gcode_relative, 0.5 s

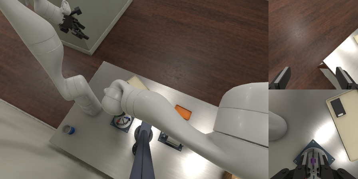R 81 161 968, 18 16 -97, 58 -82 -2, 20. L 412 489 1067, 37 -44 -82, -74 -67 2, 85. Camera -102 19 1644, 40 13 -91, 31 -95 0

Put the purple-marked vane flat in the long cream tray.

T1 G91 G1 X-3.1 Y0.1 Z-2.7 A-1.2 B-0.1 C1.6 S20.0
